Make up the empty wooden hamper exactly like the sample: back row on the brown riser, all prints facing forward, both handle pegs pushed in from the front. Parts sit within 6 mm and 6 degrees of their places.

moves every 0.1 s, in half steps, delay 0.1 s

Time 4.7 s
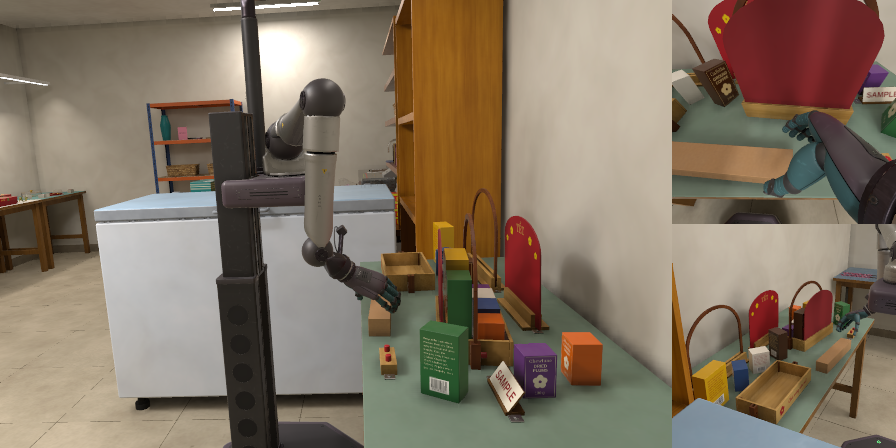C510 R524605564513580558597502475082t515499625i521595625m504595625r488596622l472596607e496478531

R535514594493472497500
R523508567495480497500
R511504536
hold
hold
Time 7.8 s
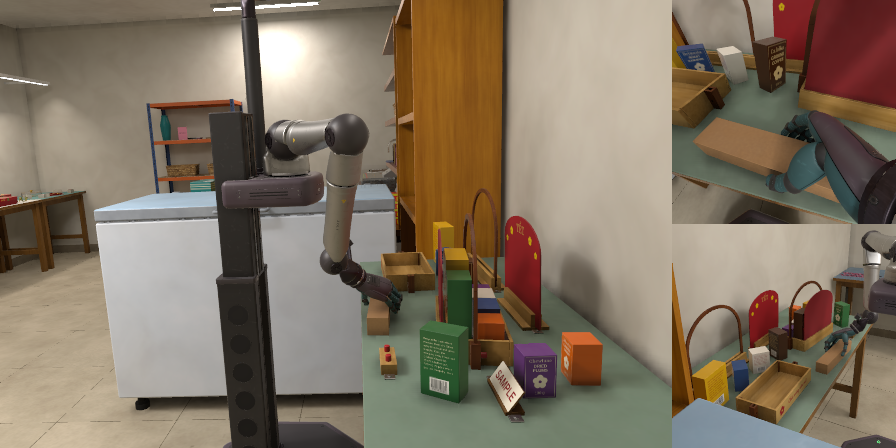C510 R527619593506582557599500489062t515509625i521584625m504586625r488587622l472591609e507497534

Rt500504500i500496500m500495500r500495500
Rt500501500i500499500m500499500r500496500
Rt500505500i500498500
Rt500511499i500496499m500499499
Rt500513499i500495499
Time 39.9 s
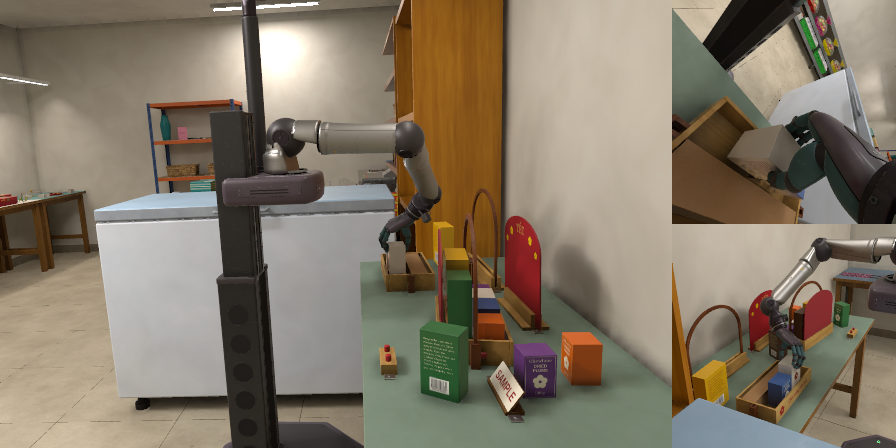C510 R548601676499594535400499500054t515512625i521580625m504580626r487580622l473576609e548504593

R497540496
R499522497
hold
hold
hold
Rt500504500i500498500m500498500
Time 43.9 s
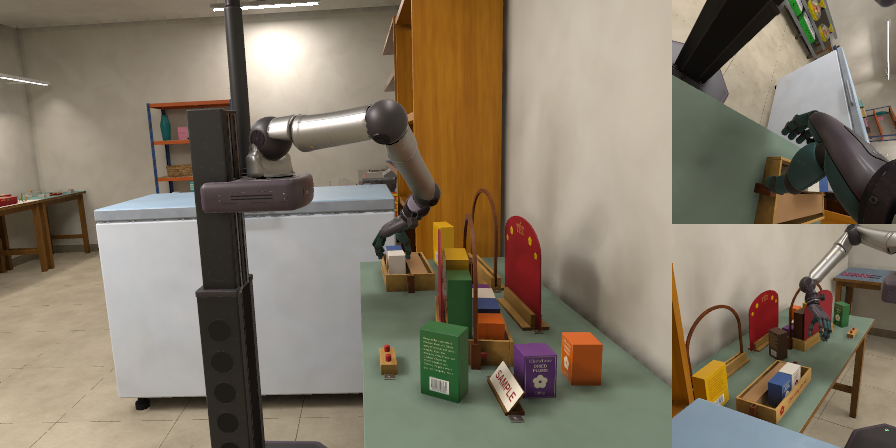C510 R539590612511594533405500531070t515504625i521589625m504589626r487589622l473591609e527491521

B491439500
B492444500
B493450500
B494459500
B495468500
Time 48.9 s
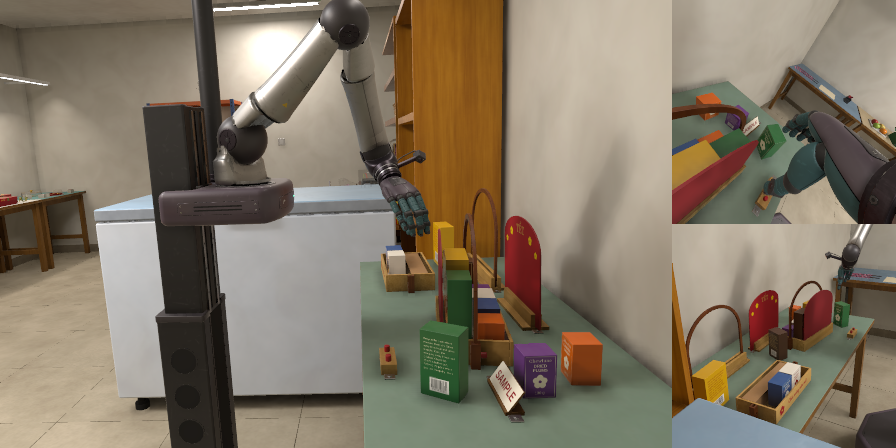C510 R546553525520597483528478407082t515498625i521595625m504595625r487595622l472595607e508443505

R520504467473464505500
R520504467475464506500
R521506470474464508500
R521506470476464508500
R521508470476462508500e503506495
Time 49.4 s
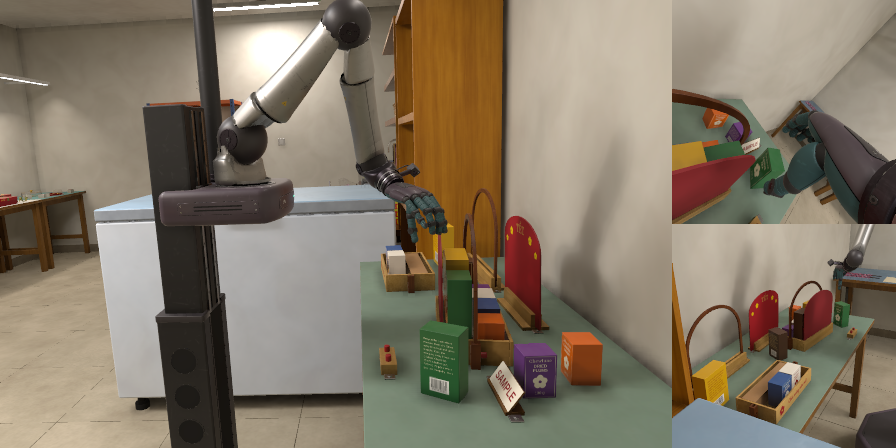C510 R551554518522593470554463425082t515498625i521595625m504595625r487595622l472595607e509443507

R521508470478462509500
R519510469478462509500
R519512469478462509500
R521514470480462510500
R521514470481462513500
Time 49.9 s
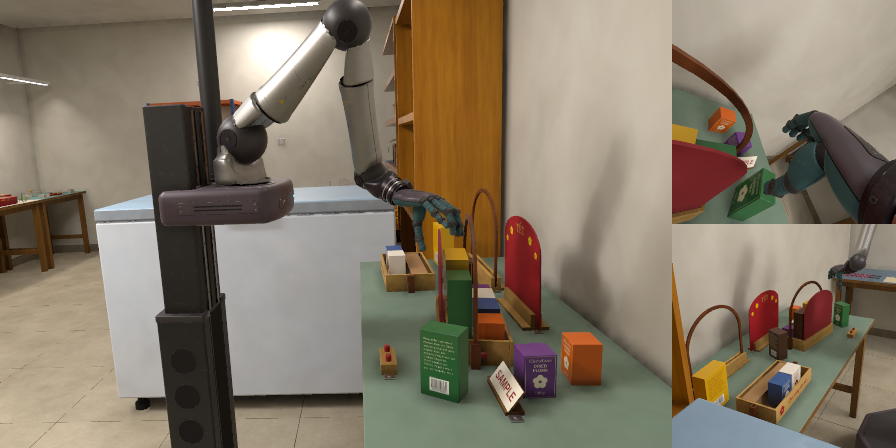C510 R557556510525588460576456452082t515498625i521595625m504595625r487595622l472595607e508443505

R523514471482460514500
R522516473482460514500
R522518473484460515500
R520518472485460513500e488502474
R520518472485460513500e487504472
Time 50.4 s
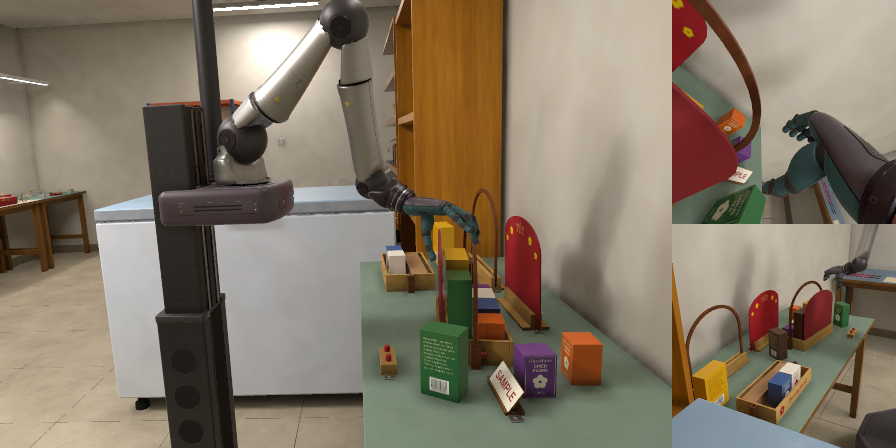C510 R562560504529585457591461484082t515498625i521595625m504595625r487595622l472595607e506443502

R520520472487460514500
R521522475487458514500
R523524475489458514500
R522526477489458513500
R523526475491458514500
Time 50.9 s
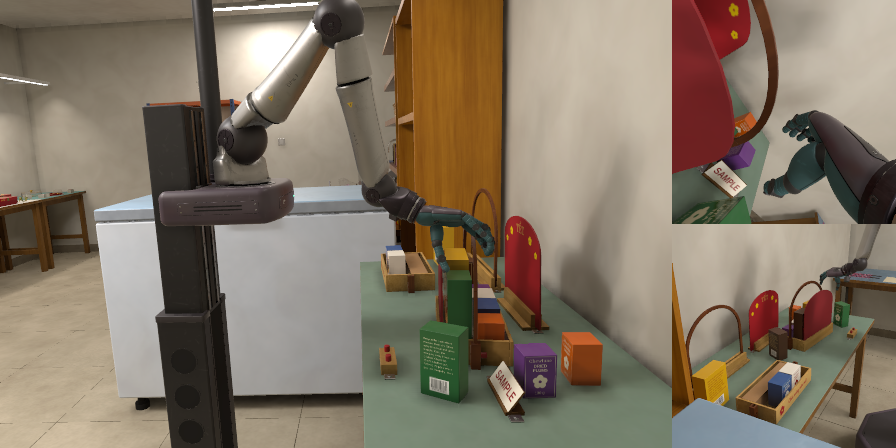C510 R568565498533584458594472519082t515498625i521595625m504595625r487595622l472595607e504444496

R522526477491458514500
R522526477492458516500
R521528479495458515500
R519528478495462515500
R512518484497474510500
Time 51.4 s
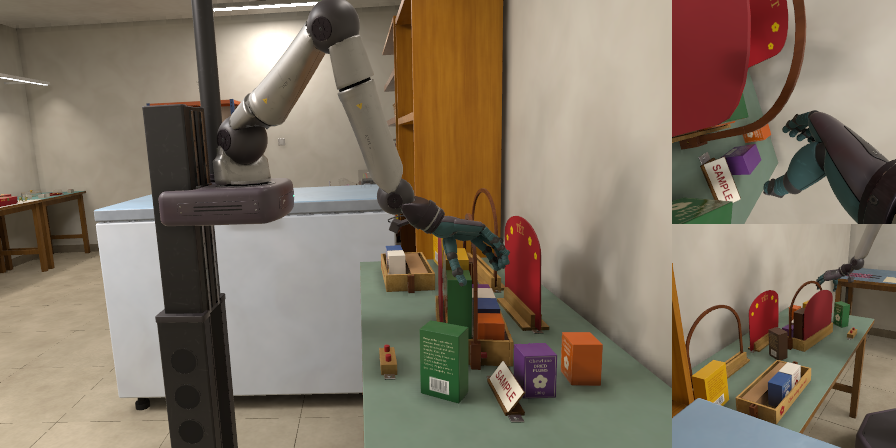C510 R574572494536586464585485550082t515498625i521595625m504595625r487595622l472595607e500449486

hold
R500500500500496500500
hold
hold
hold
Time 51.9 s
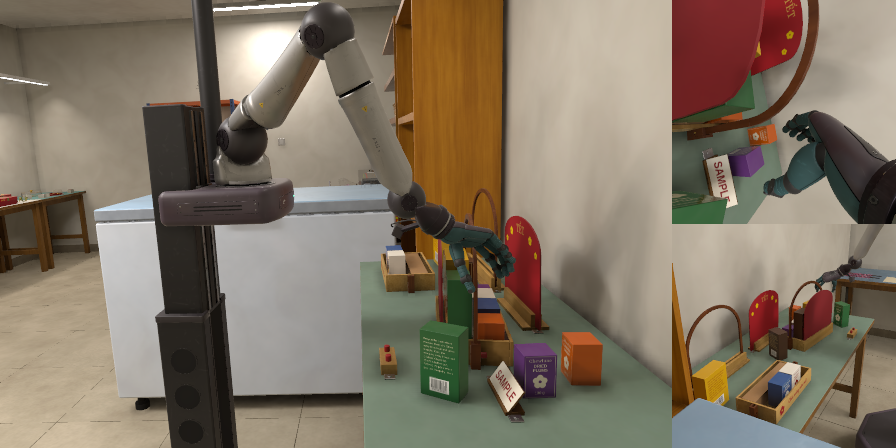C510 R575574492537587466581488557082t515498625i521595625m504595625r487595622l472595607e499451483

hold
R498498504
hold
R498498504
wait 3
R506512496500484504500e481526460
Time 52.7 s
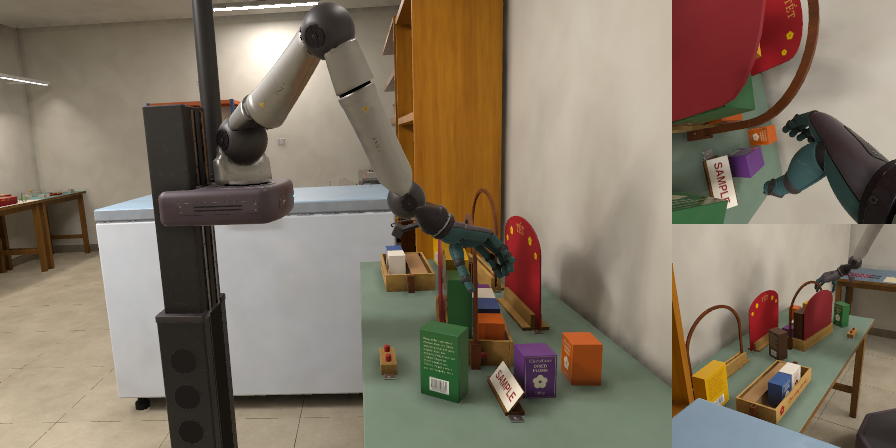C510 R575574492537587466581488557082t515498625i521595625m504595625r487595622l472595607e499451483

R514524489497470510500e461554424
R516526481497466510500e448574406
R514522485498472508500e436586403
R511520490499476506500e410628388
R511516490497478505500e383682379
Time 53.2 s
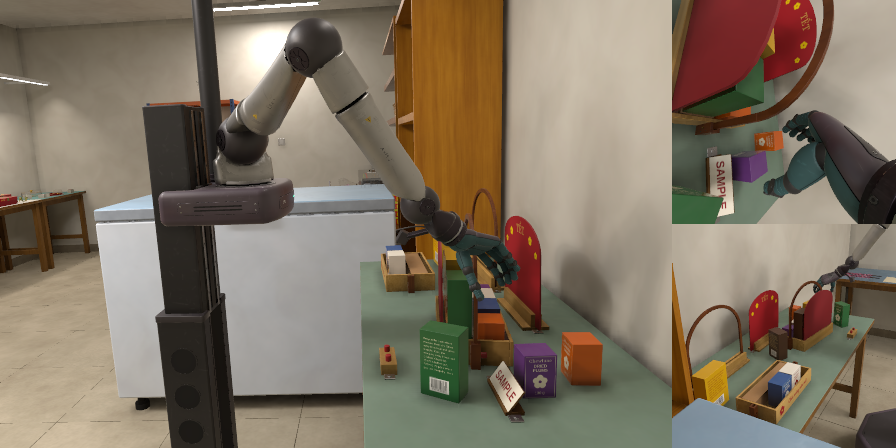C510 R578579491537589473569494573082t515498625i521595625m504595625r487595622l472595607e488467464

R518516477496476505500e380718403
R518518476497468505500e412712447
R523526480499462506500
R527530482500458509500
R527538482500454509500
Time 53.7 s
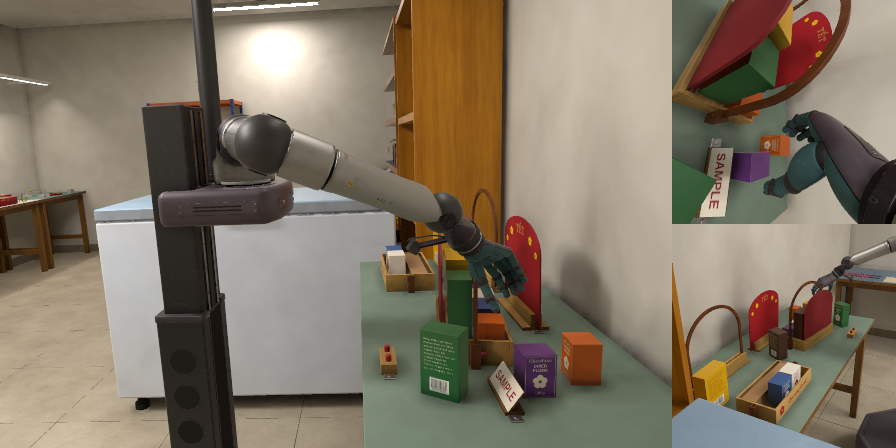C510 R583584486538590479551499586082t515498625i521595625m504595625r487595622l472595607e472508452

R527538480500454509500
R528540478501454507500
R531542477501454507500
R530542479501456507500
R527538480501462507500
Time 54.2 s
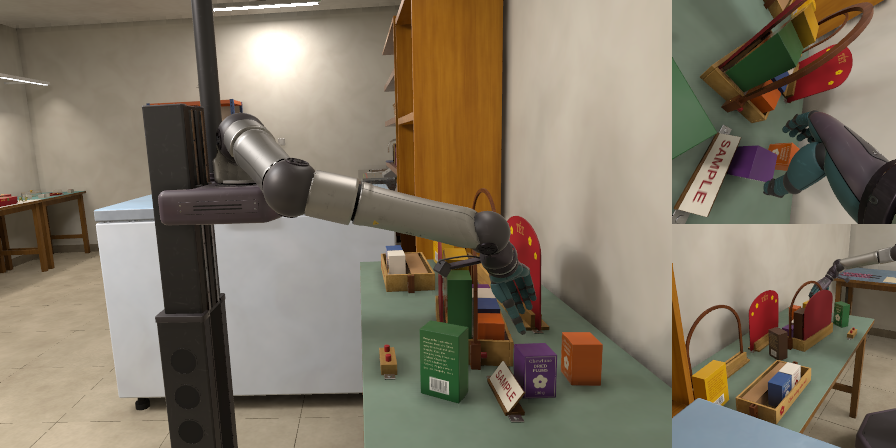C510 R590594481536593494517500599082t515498625i521595625m504595625r487595622l472595607e487521462

R519526485500472504500
R509514491
hold
hold
hold
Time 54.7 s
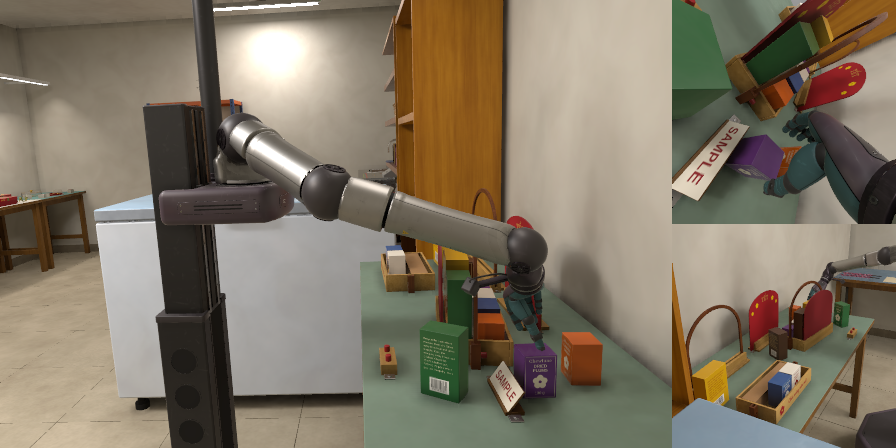C510 R593599479534594500501499600082t515498625i521595625m504595625r487595622l472595607e497523469

hold
hold
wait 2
Re503490495
R497500501t500503500i500496500m500496500r500497500l500496501e510480494
R500518500t500504500i500494500m500494500r500496500e522490506
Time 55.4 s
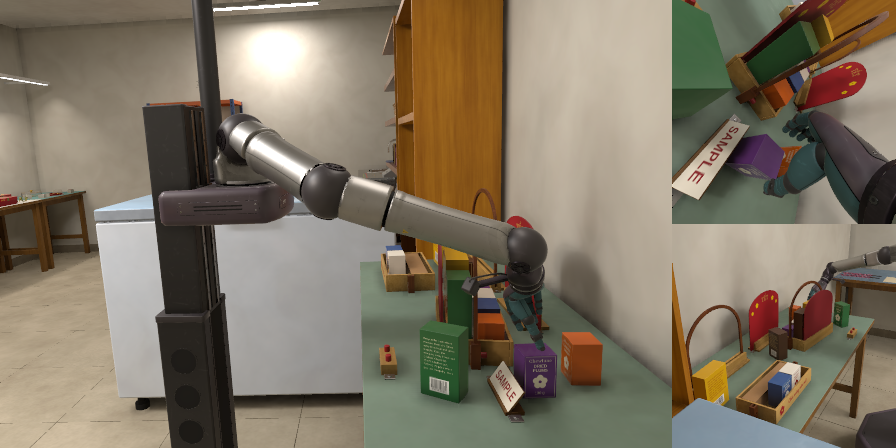C510 R593599479534594500501500600080t515499625i521594625m504594625r487595622l473594608e497521468

R505540498t500504500i500495500r500496500
R509560500t501500500i500499500m500499500r500497500
R508564502t500505500i500497500m500499500
R506544501t500501500i500499500
R500522500t500505500i500497500m500498500l499504499
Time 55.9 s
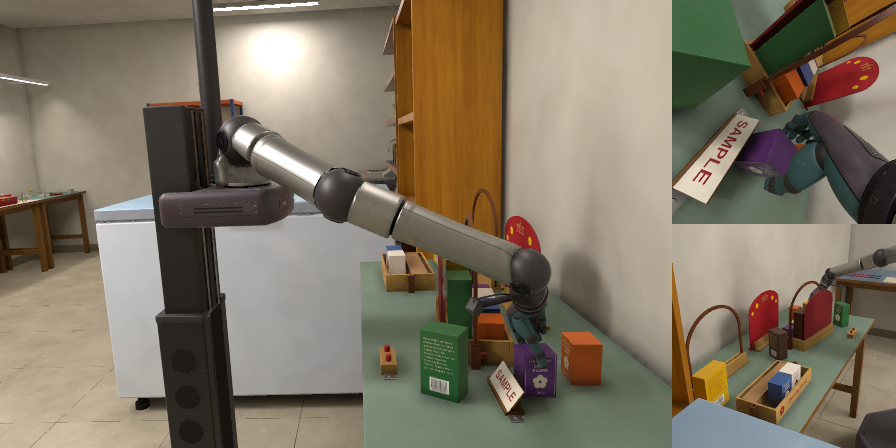C510 R595610479534594500501500600069t515504625i521588625m504590625r487590622l473588610e503526475

Rt500500499i500501500m500500501
Rt500502499i500496500m500496500r500497500l499500500
Rt500505500i500494500m500495500r500490500l500496500
Rt500507500l500495500
Ri500495500m500495500r500495500l500496500
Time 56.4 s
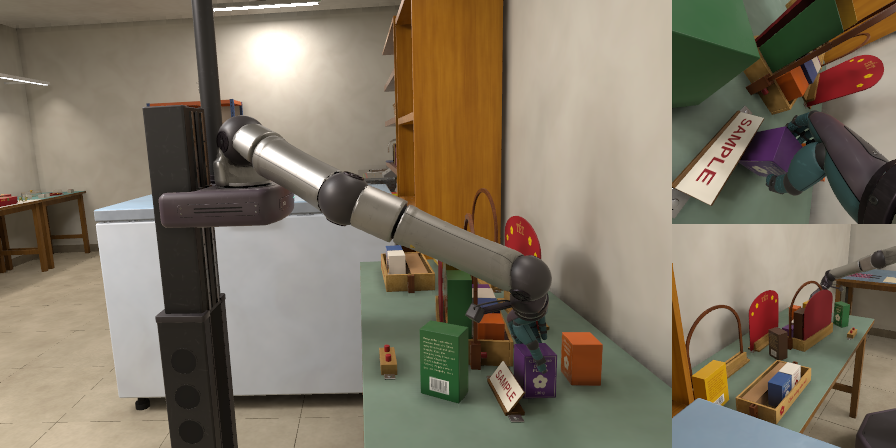C510 R595611478534594500501500600059t515509624i521583625m504585625r487582622l473586609e504527476

Rt500505500i500501500m500495500r500500499l499496500
Rt500503500i500498500m499500500r500499500l500495500
Rt500507500i500496500m500501500
Rt500512499i500493499m500498499
Rt500512499i500493500r500498500
Rt500513499i500492500m500496500l500498500
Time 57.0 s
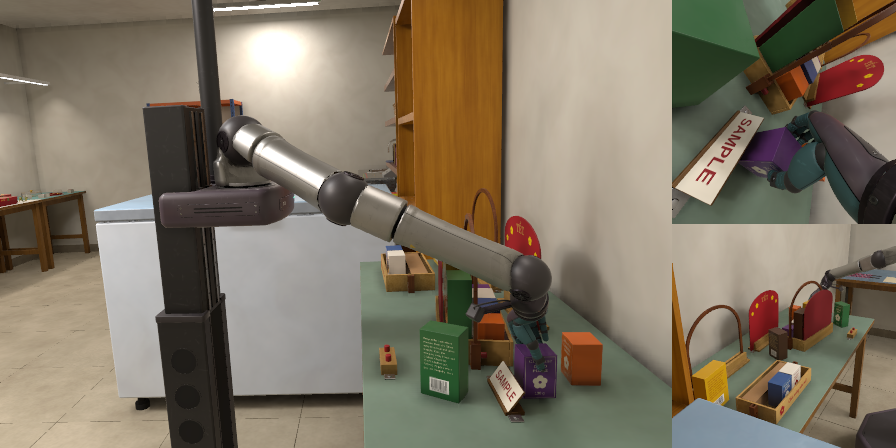C510 R595611478534594500501500600053t515513624i521581626m504582625r487582622l473579609e504527476

Ri500491500l500497500
Ri500491499r500497499
R498498504i500492499
Rt500511499i500493499
R498496504t500510499i500494500m500498500
R499470502r500498500
R501434507500504500500t500509500
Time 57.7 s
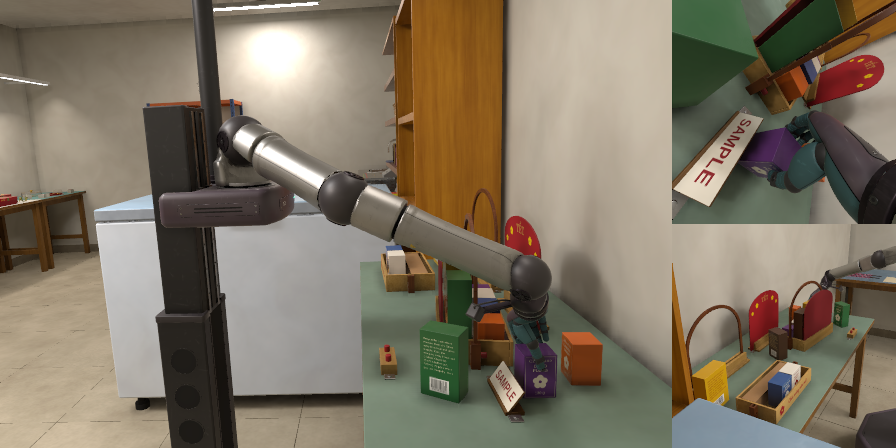C510 R595610479534594500501500600053t515513624i521581626m504581625r487581621l473577609e503526475

R510406525500508500500t500509499
R520394547500514500500i500494499
R531396566500516500500i500495499m500499499e490438475
R536396573500520500500
R537398575501520498500
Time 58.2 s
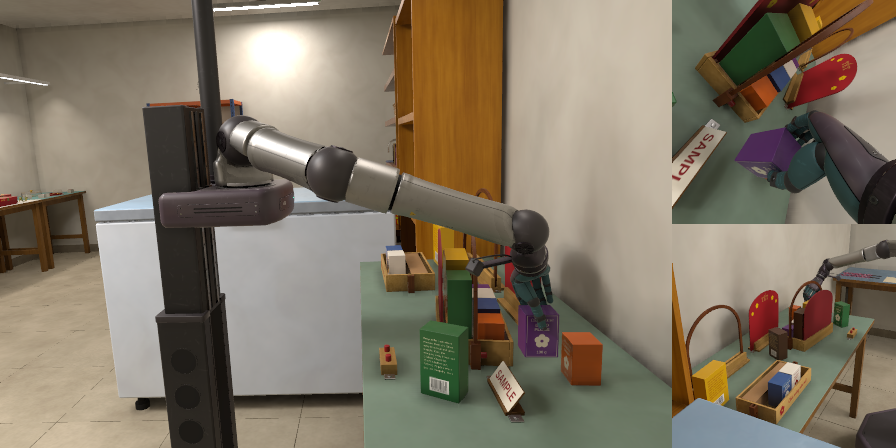C510 R601588489534594496512500599054t516513624i521581625m504581625r487581621l473577609e500512467

R535398575501522498500
R535398575501522498500t500511499i500493500m500498500
R536398577500522500500
R535400579500522500500e525424523
R532404582500524500500e525426527
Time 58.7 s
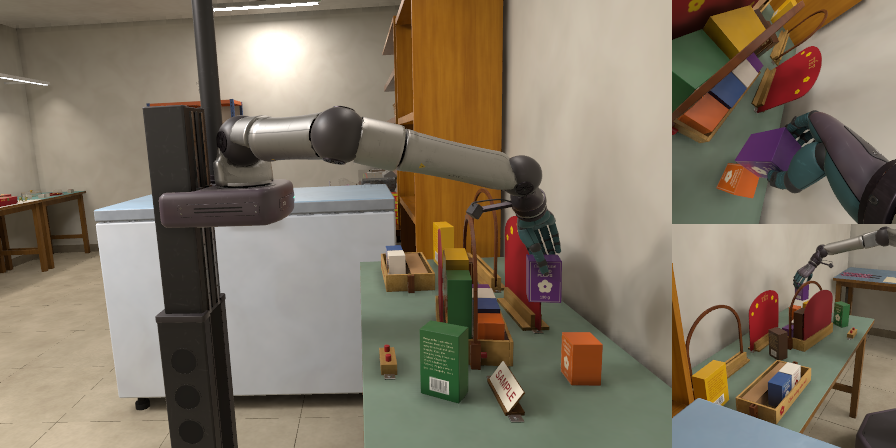C510 R609566505532594490529500596053t516513624i521581626m504581625r487581621l473577609e503494469

R526408590501524498500e525424532
R520414596501524498500e527414542
R511426607501526498500e526404552
R503438614500526500500e527404564
R493452621500526500500e525402577
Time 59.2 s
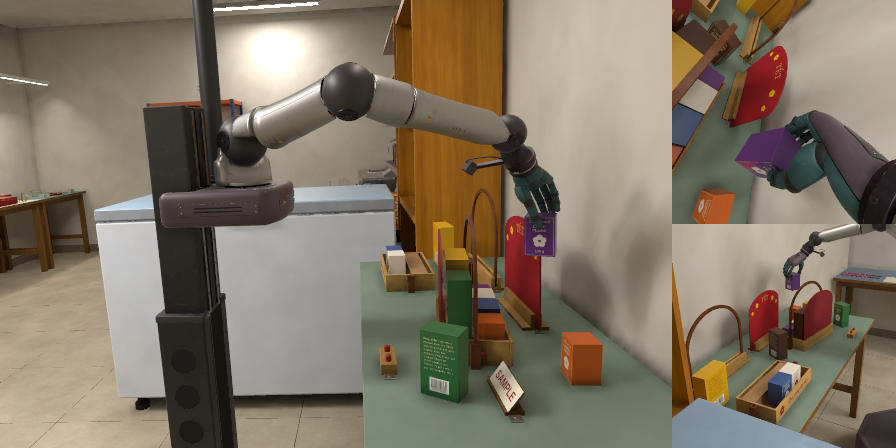C510 R614548527530594484547500588053t516513624i521581626m504581625r487581621l473577609e509474479

R486462622500526500500
R478476625501526498500
R472486627501528498500
R468494627500528500500
R467494624500528500500
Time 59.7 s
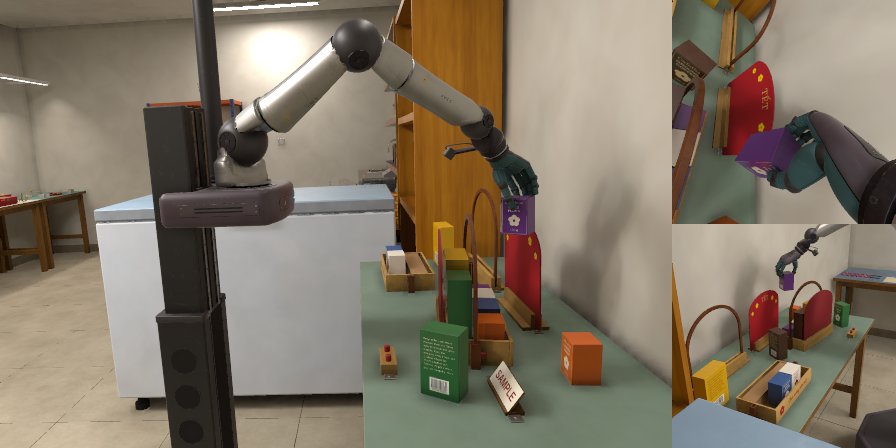C510 R609543556526594478564500577053t516513624i521581626m504581625r487581621l473577609e513450506

R469494605500524500500
R475494584501520498500
R480496566500516500500
R479498561500514500500
R474500576500518500500e487488600
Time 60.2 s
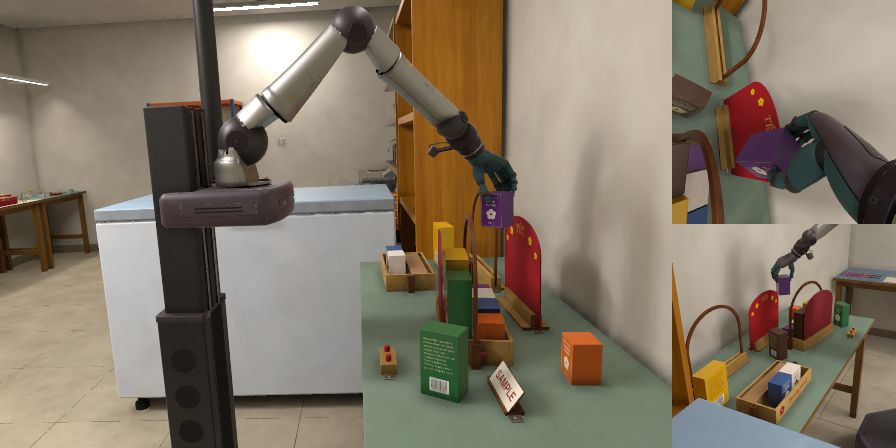C510 R604543576523594474575500566053t516513624i521581626m504581625r487581621l473577609e511440535

R470498599500522500500e480492621
R462504617500526500500e473500634
R457510621501526498500
R451520616501526498500
R447528610500526500500
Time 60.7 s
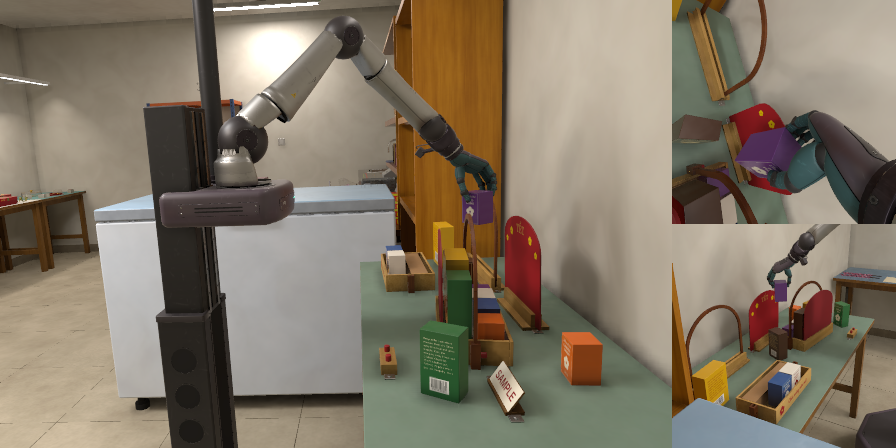C510 R596545600517594470586500550053t516513624i521581626m504581625r487581621l473577609e505440563

R442538603500528500500
R439546599500526500500
R433554592498526499500
R430562586498524499500
R427568578501524498500
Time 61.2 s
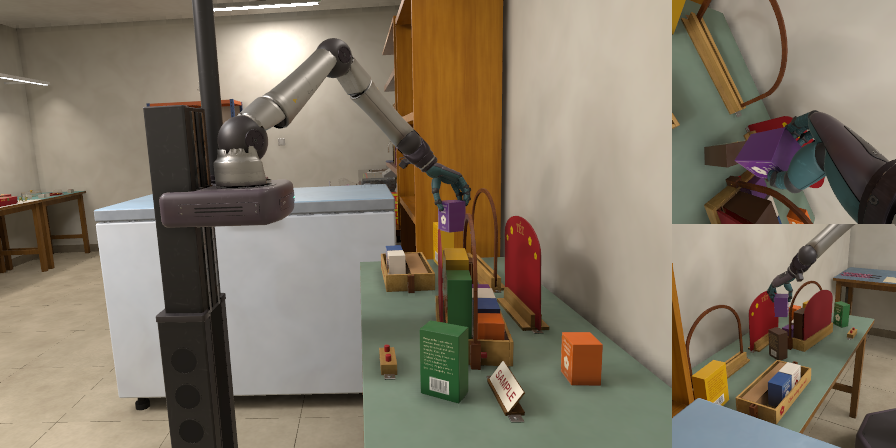C510 R582557623511594467595500531053t516513624i521581626m504581625r487581621l473577609e498449585

R427572574501524498500e479564572
R427574569500524500500
R425574568500522500500
R425574568500520500500
R424574570500520500500
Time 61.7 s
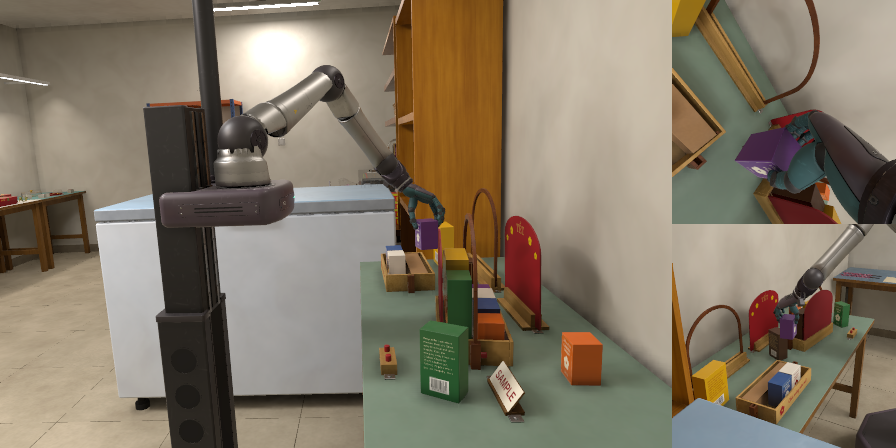C510 R565574640505594466599500514053t516513624i521581626m504581625r487581621l473577609e493464600

R427576569500520500500t499510499i499494499r501499500
R428574567500520500500
R433568561500516500500
R442558552500514500500
R459536534
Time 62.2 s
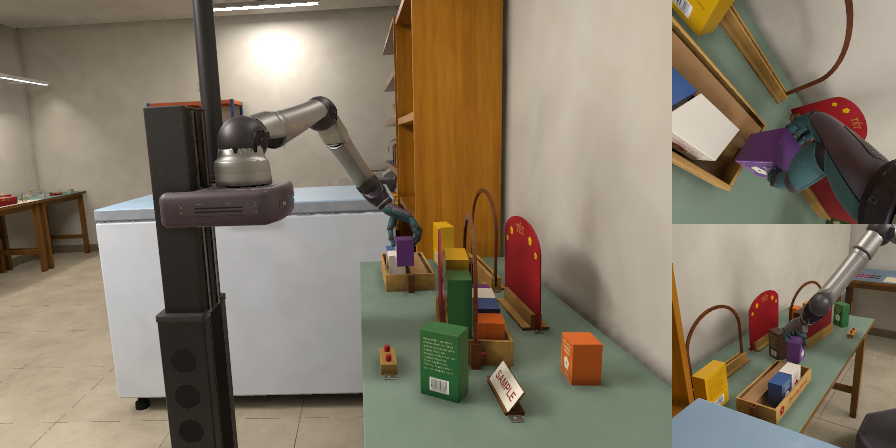C510 R550590655500594465600500500053t515513624i520581625m504581625r488581622l473577609e487484611

R480516515
hold
hold
hold
hold
hold
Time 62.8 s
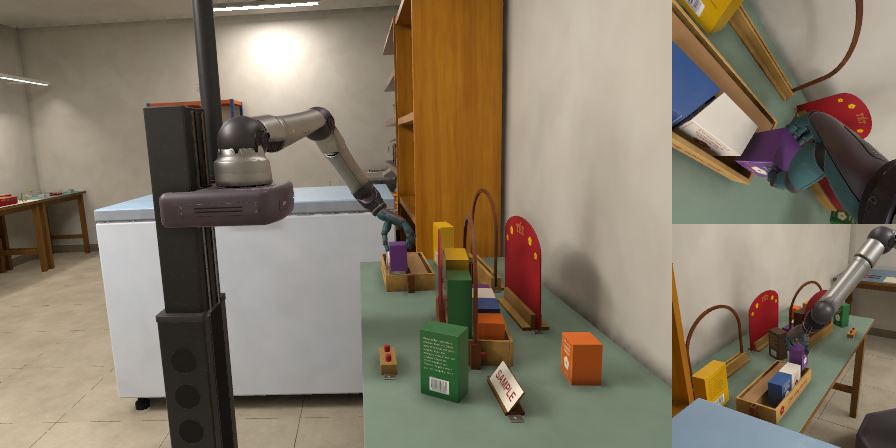C510 R547593657499594465600500498053t515513624i520581625m504581625r488581622l473577609e486487612

hold
hold
R497496496
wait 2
R499496497
hold
Rt501510499r500499500
hold
R498496504
R497498510
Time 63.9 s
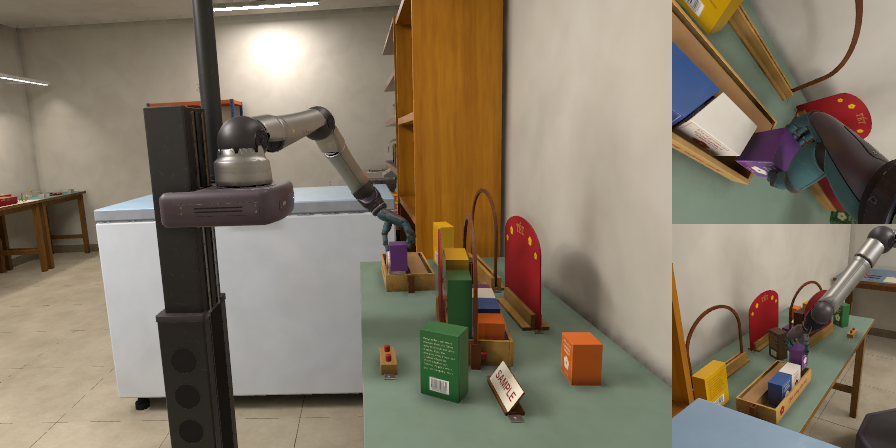C510 R548593656499594465600500498053t516513624i520581625m504581625r488581622l473577609e486487612

R499498515
R498500517501500498500
R498504513
R497508505
R498522499
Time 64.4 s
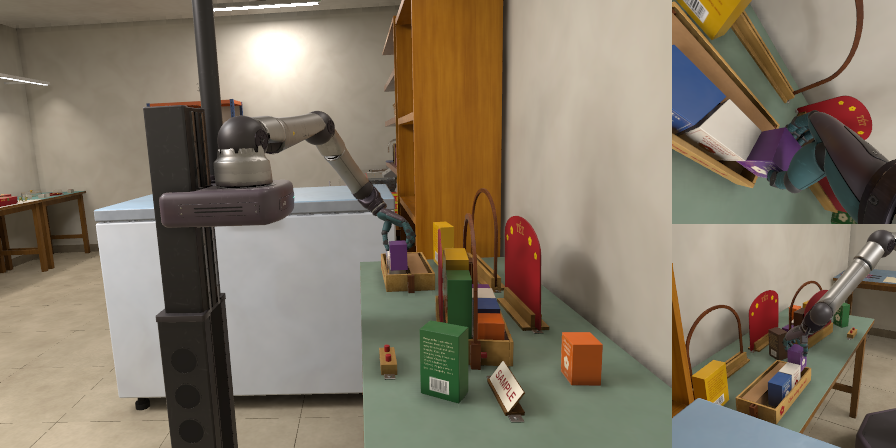C510 R548593660500594465600499498053t516513624i520581625m504581625r488581622l473577609e485492613

R498536499
R497552496
R498560495
R498556495
R498544495
